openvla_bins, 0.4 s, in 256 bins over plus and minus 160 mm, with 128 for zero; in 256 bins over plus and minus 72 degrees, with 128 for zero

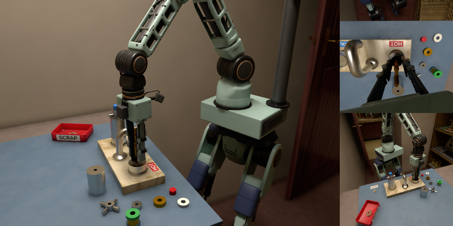R -102 121 925, 1 92 39, 65 29 -71, 32. Base. Camera 581, 0 -92 -39

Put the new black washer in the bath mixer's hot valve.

127 139 133 128 128 128 3 128 128 128
